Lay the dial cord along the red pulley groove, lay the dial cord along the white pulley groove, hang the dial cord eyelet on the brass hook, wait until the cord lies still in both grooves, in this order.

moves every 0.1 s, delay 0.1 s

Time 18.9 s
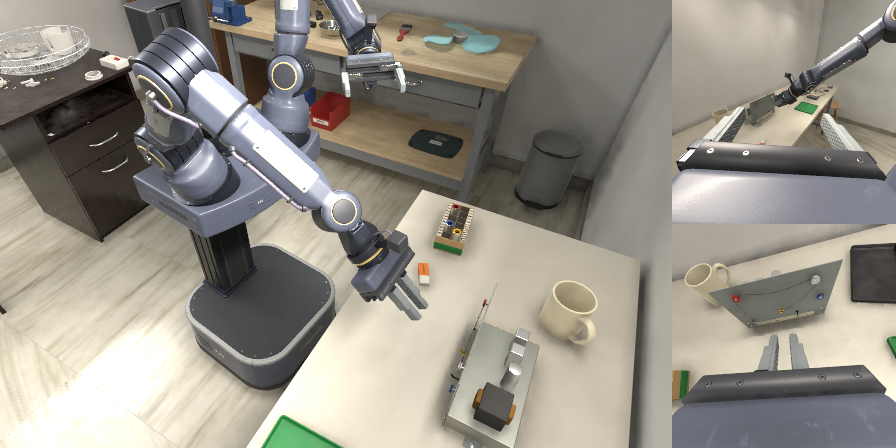C543 R530656359561571465443509418015e437565399 L516607469505507400400506495110e471544557

R494494505503499506500
R496496503
hold
hold
hold
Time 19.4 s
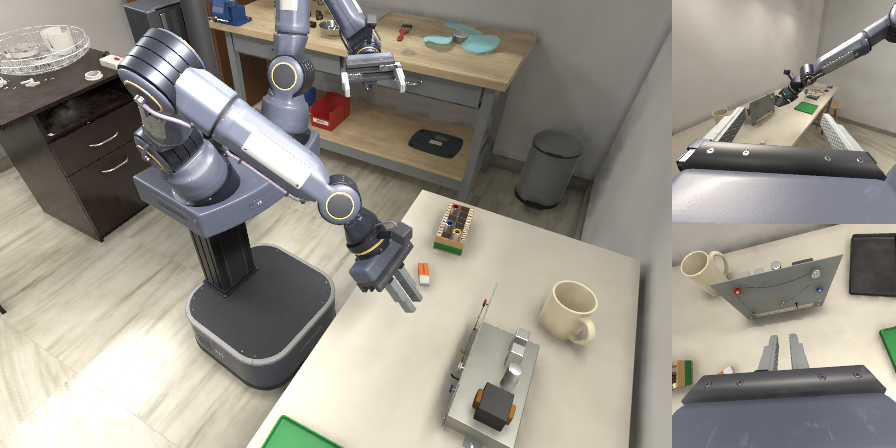C543 R528654361556577468443507418015e433565397 L516607469505507400400506495110e471544557

hold
hold
hold
hold
hold
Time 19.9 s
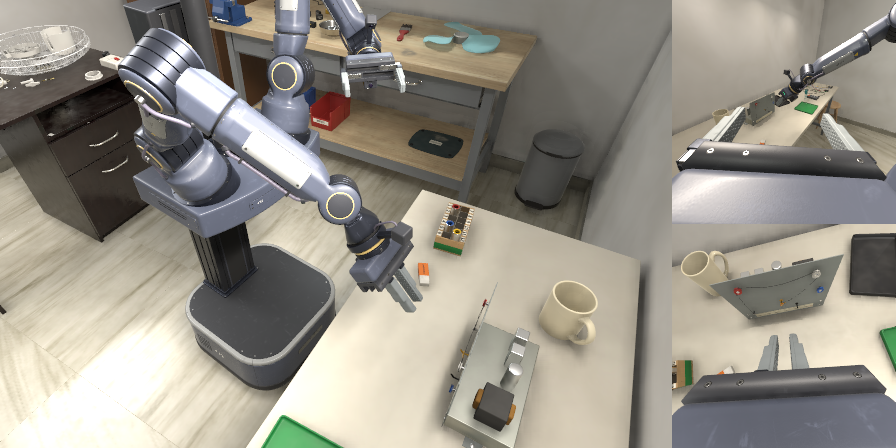C543 R528654361556577468443507418015e433565397 L516607469505507400400506495110e471544557

hold
hold
hold
hold
hold
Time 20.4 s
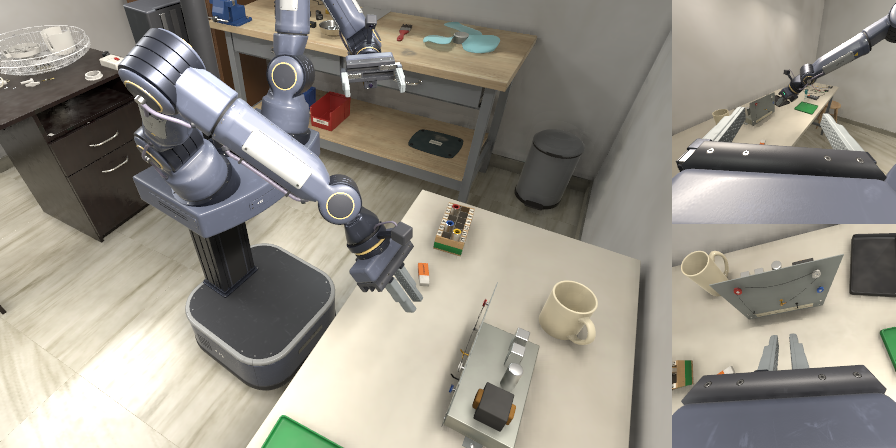C543 R528654361556577468443507418015e433565397 L516607469505507400400506495110e471544557

hold
hold
hold
hold
hold
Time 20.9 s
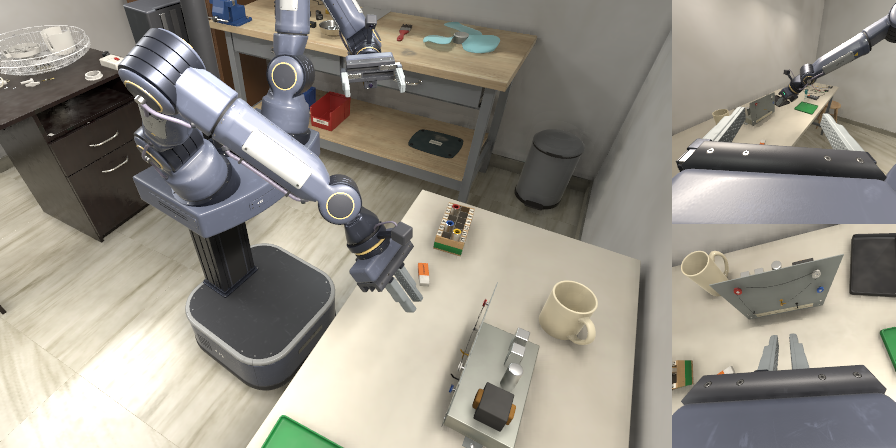C543 R528654361556577468443507418015e433565397 L516607469505507400400506495110e471544557

hold
hold
hold
hold
hold
